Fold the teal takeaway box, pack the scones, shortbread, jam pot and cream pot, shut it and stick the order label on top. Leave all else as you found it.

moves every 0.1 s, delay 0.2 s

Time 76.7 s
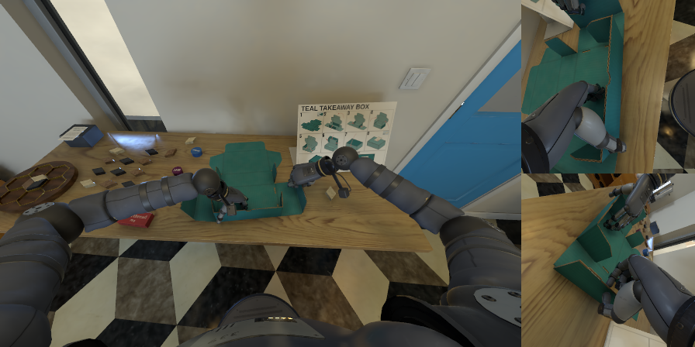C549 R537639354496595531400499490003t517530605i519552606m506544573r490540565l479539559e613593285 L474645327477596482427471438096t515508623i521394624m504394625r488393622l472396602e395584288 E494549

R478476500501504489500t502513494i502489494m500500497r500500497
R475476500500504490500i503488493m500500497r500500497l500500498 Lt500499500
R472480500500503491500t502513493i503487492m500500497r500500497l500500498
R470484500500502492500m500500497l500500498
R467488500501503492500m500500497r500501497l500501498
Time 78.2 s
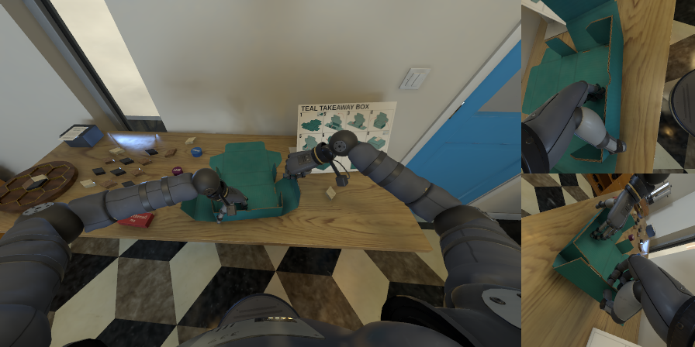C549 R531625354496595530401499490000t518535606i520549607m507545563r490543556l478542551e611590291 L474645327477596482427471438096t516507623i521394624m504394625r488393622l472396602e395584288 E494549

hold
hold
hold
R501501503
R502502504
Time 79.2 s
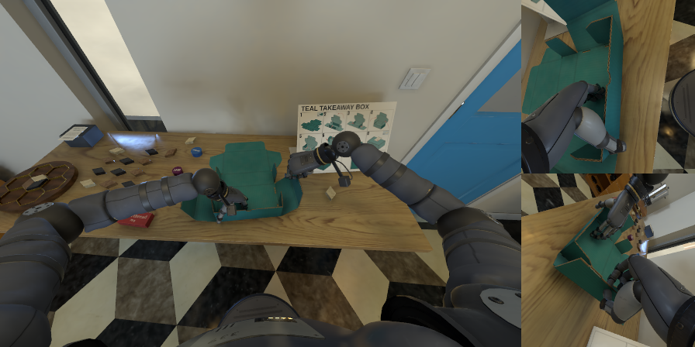C549 R532625354495595531401498490000t518535606i520549607m507545563r490543555l478542550e612590290 L474645327477596482427471438096t516507623i521394624m504394625r488393622l472396602e395584288 E494549

hold
hold
hold
Rt501508496i502492495 Lm500483496
Rt500501499i500498499
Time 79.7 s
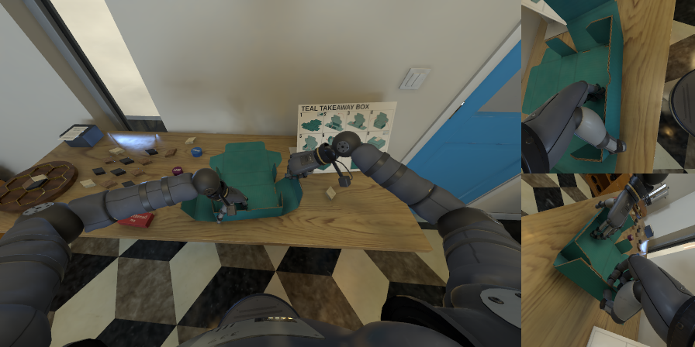C549 R532625354495595531401498490000t518535606i520549607m507545563r490543555l478542550e612590289 L474645327477596482427471438096t516507623i521394624m504394625r488393622l472396602e395584288 E494549

Rt500499500i500501500
Rt500497500i500502501
R500502503t500496500i500503500 Lm501483497
Rt500494499i499509500m500500502r500499501l500499501
Rt499488500i498518500m500499505r500499502l501497503
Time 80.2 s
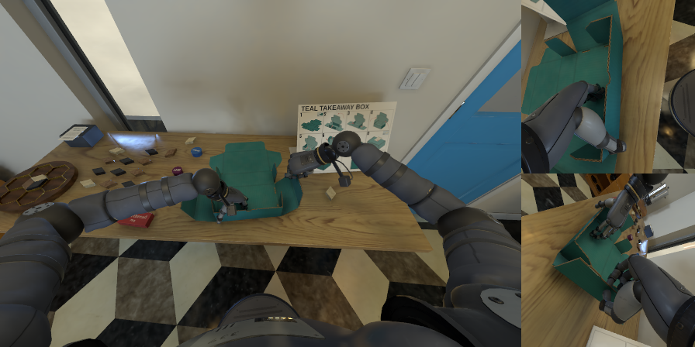C549 R532625354495595531401498490000t518532607i520550607m507545563r490543555l478542550e612590290 L474645327477596482427471438096t516507623i521394624m504394625r488393622l472396602e395584288 E494549

Rt499491500m500498507r500498506l500499504
Rt499493500m500499507r500499504l500499503
Rt499498500i499503500m500500505r500499507l501499505
Rm499500504r500499505l501499504
Rr500499503l501500504
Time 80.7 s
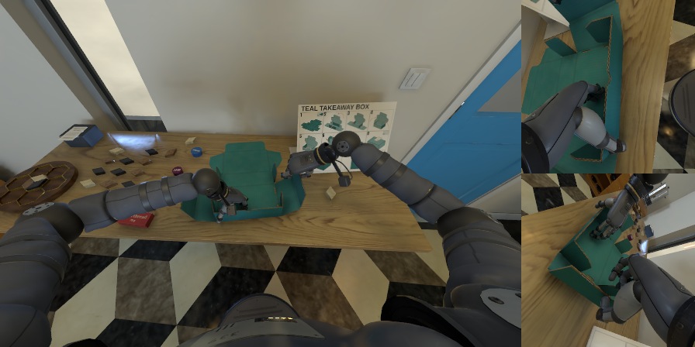C549 R532625354495595531401498490021t517520606i518569607m507543571r490541561l478540555e612590290 L474645327477596482427471438096t516507623i521394624m504394625r488393622l472396602e395584288 E494549

R501497503m500500501r500500502
R500485504499500500500
R497475509496500499500t500501500
R490471522488500498500t501503500
R484472532481500497500t501504500 Lm502483497
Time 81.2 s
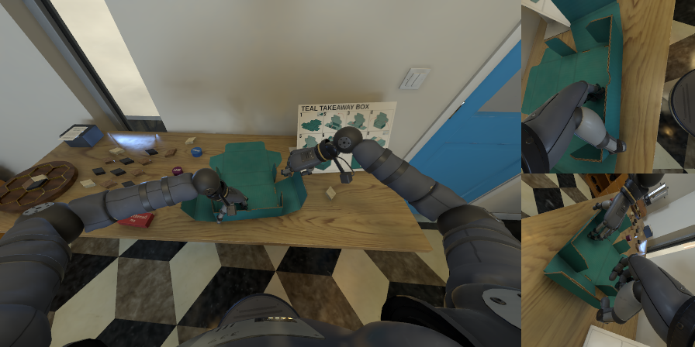C549 R532620354495595530401498490021t516520606i517569607m506543574r490540566l479539559e612589291 L474645327477596482427471438096t516507623i521394624m504394625r488393622l472396602e395584288 E494549

R481476535480500497500
R484483529484500497500
R493492515491500498500 Lm501484497
R500499505
Lm500484498
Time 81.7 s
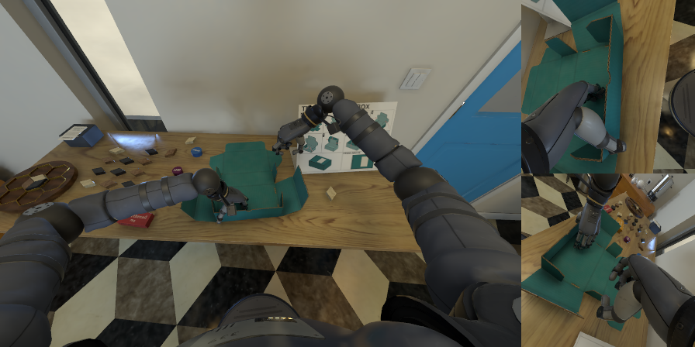C549 R524607366500600501401500490018t517524606i517569607m506543574r490540566l479539560e593581310 L474645326477596482427471438096t516507623i521394624m505394625r488393622l472396602e396584288 E494549

hold
hold
hold
Rt500500501i500501502m500500501
Rt501496508i499507510m499501510r500499504l500500501
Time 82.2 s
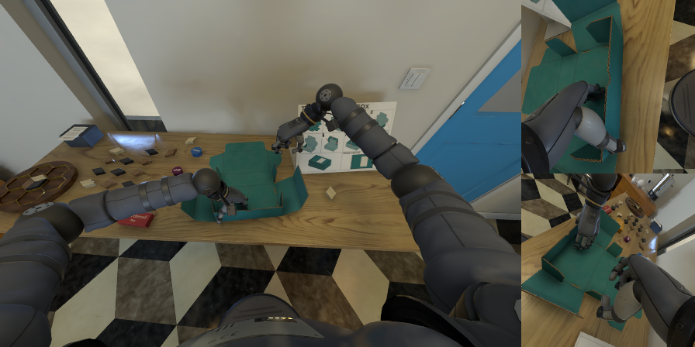C549 R524607367501600500401501490017t517524606i517569607m506543574r490540566l479539560e591580312 L474645327477596482427471438096t516507623i521394624m504394625r488393622l472396602e395584288 E494549

Rt502483516i500521517m498508530r499500521l502496510
Rt499471515i502527513m498535545r497523548l499507535 Lm501483497
Rt500472507i504525504m498554537r497552550l495538546
Rt498481501i504514500m500547518r498563529l491561531
Rt498492499m500528504r500538506l494551507
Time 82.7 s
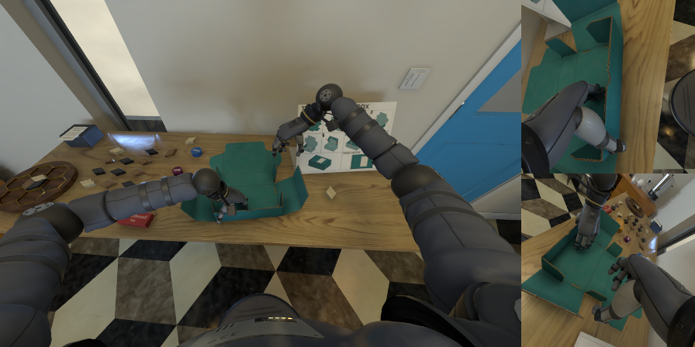C549 R524607367501600500401501490064t518501624i517596625m504564616r488550606l480539587e591580312 L474645327477596482427471438096t516507623i521394624m504394626r488393622l472396602e395584288 E494549

Rt498497499i501502500m500513500r501518498l499526494
Rr500508498l501510495 Lm501483496
hold
Rl499506497
Rl499505498
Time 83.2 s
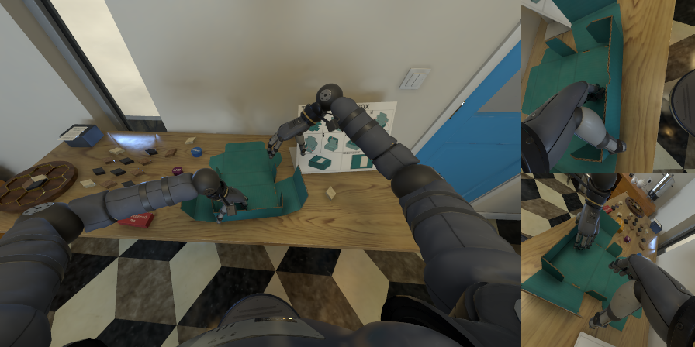C549 R524607367501600500401501490096t515488623i521606624m504605626r487606622l473599605e591580312 L474645327477596482427471438096t516507623i521394624m504394625r488393622l472396602e395584288 E494549

hold
hold
hold
hold
hold
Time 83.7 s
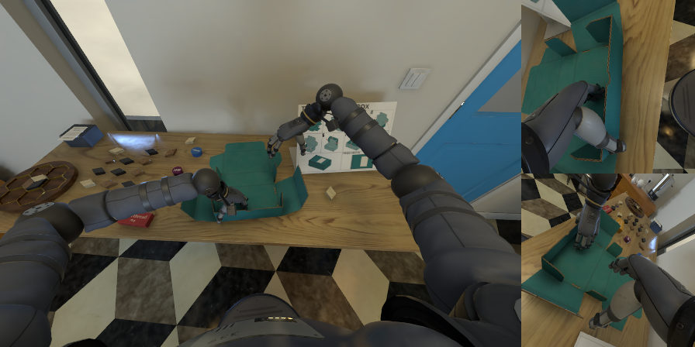C549 R524607367501600500401501490096t515488623i521606624m504606626r487607621l473603603e591580312 L474645327477596482427471438096t516507623i521394624m504394625r488393622l472396602e395584288 E494549

Lm501483497
hold
hold
hold
hold
